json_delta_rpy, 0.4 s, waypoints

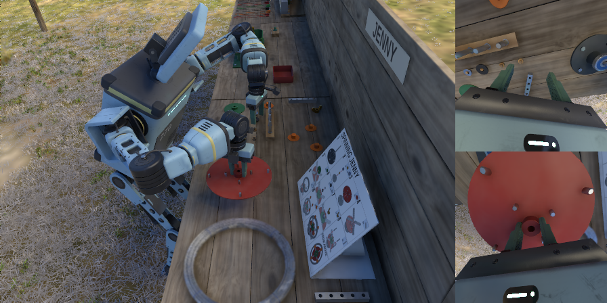R 477 -188 1011, 0 0 -100, 100 -1 0, 33. L 440 180 1006, 0 0 -100, -17 -99 0, 68. Base. Camera 808 -1012 1811, -32 72 -62, 94 34 -8

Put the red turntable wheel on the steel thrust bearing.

{"right": {"position": {"x": -30.0, "y": 112.2, "z": 30.4}, "rotation": {"roll": 0.1, "pitch": 0.0, "yaw": -5.0}, "grip": 0.00}, "left": {"position": {"x": -0.6, "y": 1.1, "z": -0.5}, "rotation": {"roll": -0.2, "pitch": 0.3, "yaw": -0.4}}, "base": {"forward": -0.8, "left": -0.1, "turn_left": 0.0}}
